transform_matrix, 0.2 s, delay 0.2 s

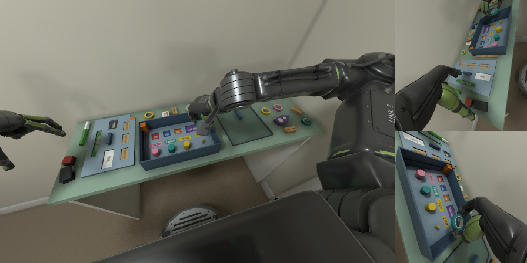R 397 -122 906, 13 -17 -98, 81 59 0, 37, tips 15 21 124, 24 73 126, 6 73 126, -10 43 56, -22 42 51. L 381 340 966, 0 0 -100, -72 70 0, 96, tips 15 12 123, 24 -105 124, 6 -106 125, -10 -40 66, -21 -39 60. Base. Head -15 52. Camera 94 -19 1263, 60 -17 -79, -27 -96 0
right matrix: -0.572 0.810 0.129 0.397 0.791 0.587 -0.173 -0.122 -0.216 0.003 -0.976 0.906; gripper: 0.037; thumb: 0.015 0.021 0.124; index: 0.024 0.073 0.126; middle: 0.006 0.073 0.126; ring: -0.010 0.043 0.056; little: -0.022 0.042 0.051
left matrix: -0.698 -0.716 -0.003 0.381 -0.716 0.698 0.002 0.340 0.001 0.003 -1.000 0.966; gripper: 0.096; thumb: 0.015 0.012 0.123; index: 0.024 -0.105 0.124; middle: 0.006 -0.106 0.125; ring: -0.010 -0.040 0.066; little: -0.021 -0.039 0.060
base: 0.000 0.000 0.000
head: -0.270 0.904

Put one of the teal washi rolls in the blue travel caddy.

right matrix: -0.663 0.734 0.149 0.376 0.717 0.680 -0.154 -0.024 -0.214 0.005 -0.977 0.895; gripper: 0.022; thumb: 0.015 0.032 0.122; index: 0.023 0.067 0.125; middle: 0.006 0.067 0.124; ring: -0.010 0.043 0.055; little: -0.021 0.041 0.052
left matrix: -0.698 -0.716 -0.003 0.381 -0.716 0.698 0.000 0.341 0.002 0.002 -1.000 0.966
